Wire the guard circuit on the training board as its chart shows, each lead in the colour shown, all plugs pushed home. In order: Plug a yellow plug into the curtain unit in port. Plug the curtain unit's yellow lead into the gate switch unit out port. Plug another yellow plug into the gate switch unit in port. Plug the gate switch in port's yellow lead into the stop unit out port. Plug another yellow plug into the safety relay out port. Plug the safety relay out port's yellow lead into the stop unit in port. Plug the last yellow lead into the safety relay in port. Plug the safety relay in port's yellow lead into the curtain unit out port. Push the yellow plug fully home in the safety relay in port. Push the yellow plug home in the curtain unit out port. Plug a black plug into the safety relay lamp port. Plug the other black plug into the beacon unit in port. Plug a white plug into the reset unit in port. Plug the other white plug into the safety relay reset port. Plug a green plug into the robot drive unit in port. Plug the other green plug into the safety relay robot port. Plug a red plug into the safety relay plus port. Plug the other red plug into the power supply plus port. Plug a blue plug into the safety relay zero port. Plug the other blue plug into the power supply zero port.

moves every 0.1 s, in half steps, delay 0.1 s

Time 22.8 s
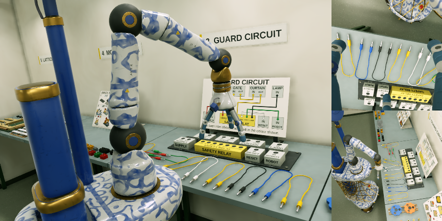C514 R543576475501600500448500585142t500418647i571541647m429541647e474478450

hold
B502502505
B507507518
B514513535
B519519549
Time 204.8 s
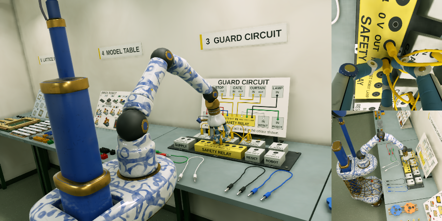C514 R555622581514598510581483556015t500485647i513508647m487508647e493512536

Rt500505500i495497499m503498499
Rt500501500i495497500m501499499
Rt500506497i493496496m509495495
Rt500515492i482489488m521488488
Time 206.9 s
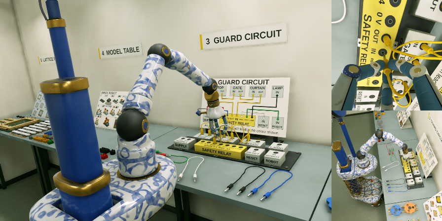C514 R555612581514598510581482556008t500488646i510505647m489507647e491507533

hold
hold
hold
hold
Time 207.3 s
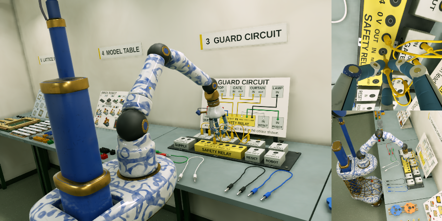C514 R555611581514598510581483556008t500488646i510505647m489507647e491507533

R505466484
R508434468498500502500
R508422460t500520489i475486482m526484481
R510424463498500504500t500522486i472485478m529482477
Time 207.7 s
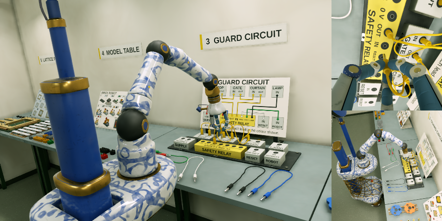C514 R556604577514599510581483556008t500488646i510505647m489507647e490503530

R510422465t500525484i470483475m531481474
R510420467t500526483i469483473m532480472
R511420471
R515420475
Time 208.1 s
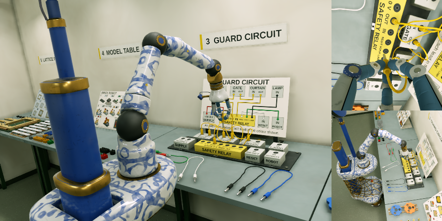C514 R558587569512599509581484556007t500489646i510505646m490507647e488495521

R519422485
R522424499
R527426511
R533428520
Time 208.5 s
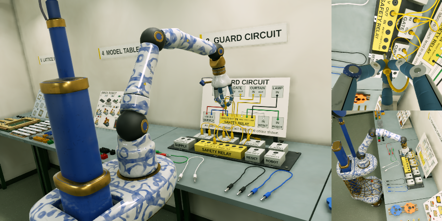C514 R561570566512599509581485556007t500489646i509505646m490507647e487492516

R535428528
R533434528
R521460517
hold
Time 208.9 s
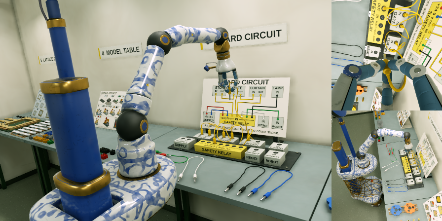C514 R568554571512599509581485556007t500489646i509505646m490507647e494497519

Rt500523485i472484477m530482476
R500500502t500518490i477487484m525485483
hold
hold
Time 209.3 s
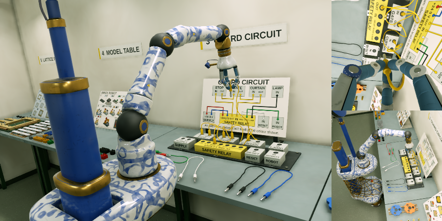C514 R569552571512599509581485556008t500489646i510505646m490507647e495498520

Rt500519489
hold
hold
hold
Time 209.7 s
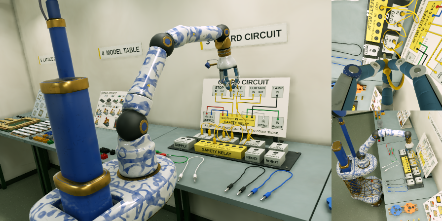C514 R569552571512599509581485556008t500488646i510505647m490507647e495498520

hold
hold
hold
hold
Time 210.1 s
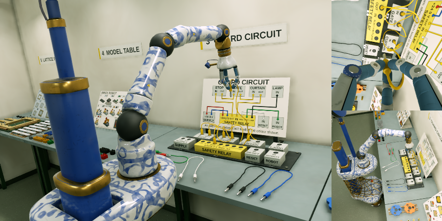C514 R569552571512599509581485556008t500488646i510505647m490507647e495498520

hold
hold
hold
hold
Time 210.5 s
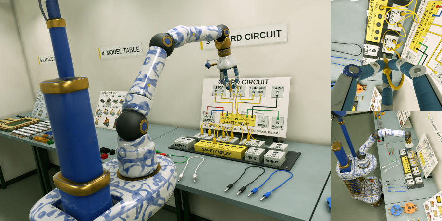C514 R569552571512599509581485556008t500488646i510505647m490507647e495498520

hold
hold
hold
hold
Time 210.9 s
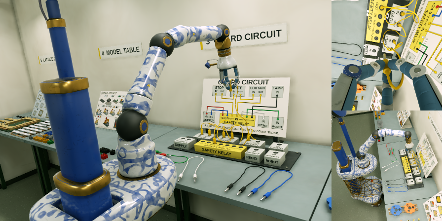C514 R569552571512599509581485556008t500488646i510505647m490507647e495498520

Ri476488483m524484482
hold
hold
hold
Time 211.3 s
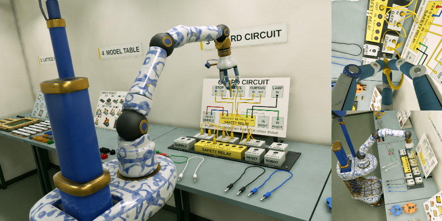C514 R569552571512599509581485556008t500488646i510505647m489507647e495498520

hold
hold
hold
hold
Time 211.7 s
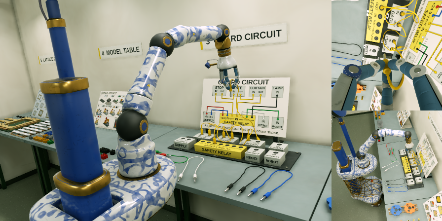C514 R569552571512599509581485556008t500488646i510505647m489507647e495498520

hold
hold
hold
hold
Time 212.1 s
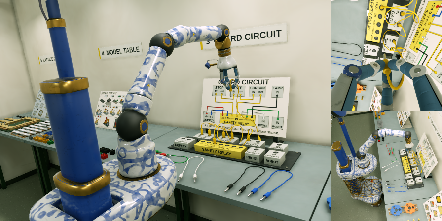C514 R569552571512599509581485556008t500488646i510505647m489507647e495498520

hold
hold
hold
R520478501504500494500
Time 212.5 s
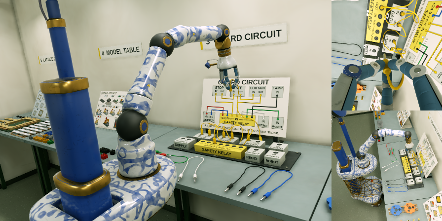C514 R569552571512599509581485556008t500488646i510505647m489507647e495498520

R538456504509500488500
R546448504511500485500
R546448504511500483500t500521487i474486481m527483479
R544448504511500483500t500520488i475487482m526483480
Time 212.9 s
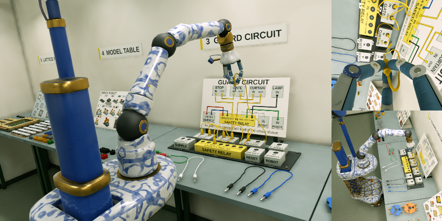C514 R576545572519597514580476555008t500488646i510505647m489507647e498498519

R540446502511500483500t500519489i477488484m525484482
R532442500511500483500
R524440501511500483500t500521487i474486481m527483479
R518436497511500483500t500519489i477488484m524484482
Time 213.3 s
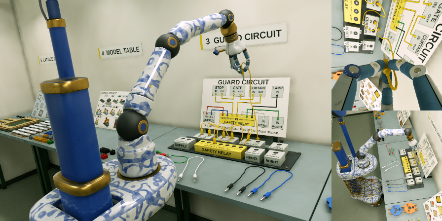C514 R586531573532592523576461552008t500488646i510505647m490507647e501498517

R512432495511500483500
R506430496511500483500
R504432496511500483500
R506432496511500483500
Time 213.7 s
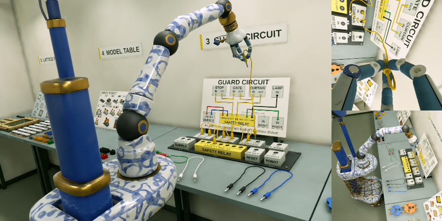C514 R588516572543585530570448548008t500488646i510505647m489507647e498495513

R504436496511500483500
R502460498i476487483m525485482
hold
hold
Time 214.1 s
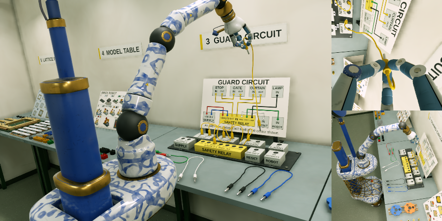C514 R589505572550579535565439545008t500488646i510505647m489507647e496493511

R500500500
hold
R489498486498500502500
R464498462494500508500e465476484
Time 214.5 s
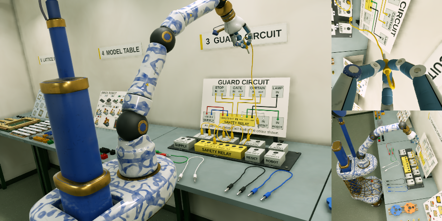C514 R589506571550579535565439545008t500488646i510505647m490507647e496492511

R443498443491500514500t500520488i475486481m526484480
R435496437489500517500t500522486i472485478m529482477
R437498435487500519500t500524485i470483475m531481474
R437498435487500519500t500526483i469483473m532480472
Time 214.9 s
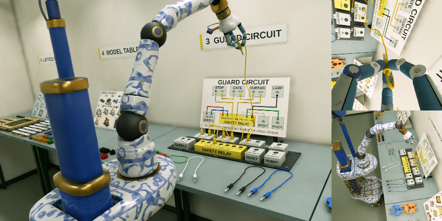C514 R578505561543585531570447548008t500489646i510505646m490507647e488487505

R439498437487500519500
R437498437487500519500
R437500435487500519500
R437498435487500517500
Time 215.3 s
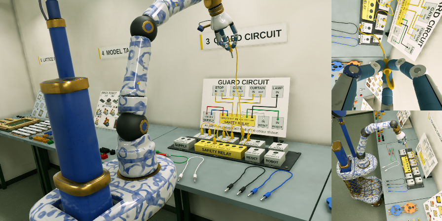C514 R563505545530593522576462553007t500489646i510505646m490507647e479481494

R439498437487502517500
R439498437487502519500
R439500439487500519500
R441504441487500519500
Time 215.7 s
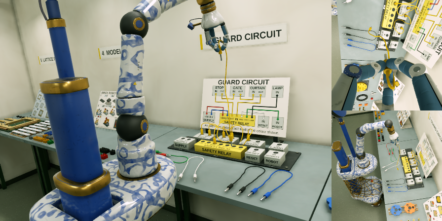C514 R551506533521597515580475555007t500490645i511501646m491509647e474479487

R445512445487500517500
R452520450489500515500
R456528454491500512500t500520487i471494480m524472475
R458532458491500512500m515469480
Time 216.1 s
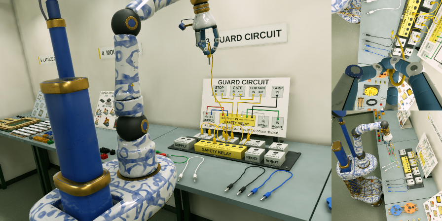C514 R539508520510599507582488556006t500494643i507491641m503515643e469477478

R460536460491500512500i471499482m511469482
R462538462493500512500i472500482
R462538462492500510500t500519487
R464538462492500510500t500519487i471501482m512474482
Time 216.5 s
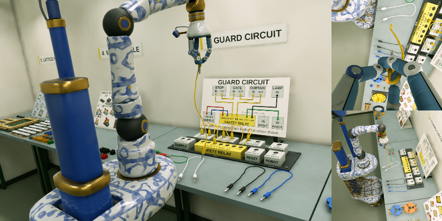C514 R530517511501600501582498557009t500495643i509487640m509513640e464477469

R466540468494500510500
R473544477494500508500t500514490m505476488
R482552491t500511493i474505486m501477491
R494562510t500511493i473504485m502476491
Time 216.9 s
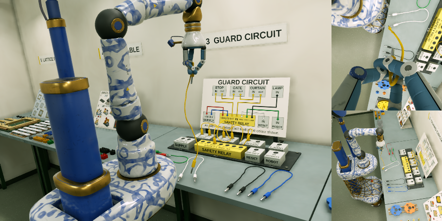C514 R522528504494600496582507557016t500507637i505483638m520511633e460478461

R507570530502500498500t500510496i468502482m504475490
R516572545504500496500t500510496i467501480m505474490
R523568555506500494500t500511494i467501479
R527562563506500494500t500512492i466501478m505474488
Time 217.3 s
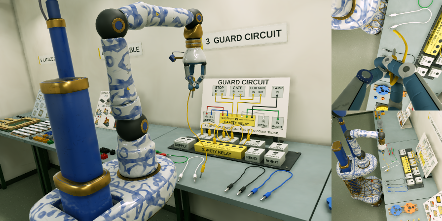C514 R524543511496600497582505557020t500510639i505482640m522510634e462478466

R531556571506500492500
R534552574506500492500t500509494i470506483m501478492
R534552576508500492500t500504497i476508487m498483495
R534552576508500492500t500502499i479507489m500485495
